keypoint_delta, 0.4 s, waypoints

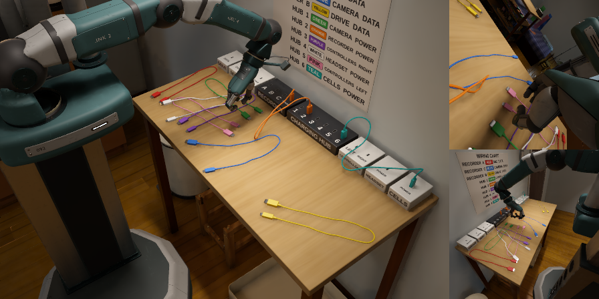R 2 824 1072, -10 99 10, -72 0 -70, 10, tips 18 29 106, 18 65 108, 6 43 74. Base. Camera 897, -3 68 73, 100 5 0

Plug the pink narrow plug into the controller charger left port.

R495548510502499505497499497t500500500i499500500m500501500 B500500500
